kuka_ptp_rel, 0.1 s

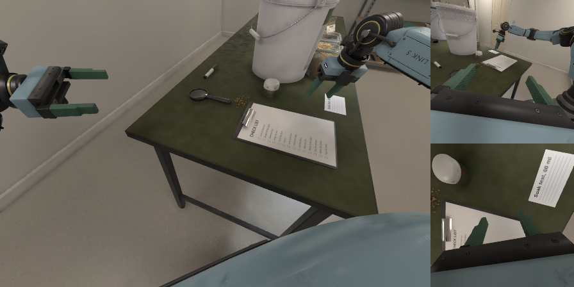R joints 50 79 -42 88 -98 83 24, 451 -549 90, 27 1 -96, -31 -94 -10, 66. L joints 51 24 -23 76 -61 87 -68, 506 95 212, -16 -98 -10, -98 17 -10, 110. Torso joints 149. Camera 94 -28 418, 62 -24 -75, -36 -93 0

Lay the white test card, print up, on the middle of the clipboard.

R: PTP_REL {A1 0.43, A2 -0.59, A3 -0.27, A4 -2.55, A5 -1.29, A6 1.32, A7 1.54}
R: GRIP(60.6)
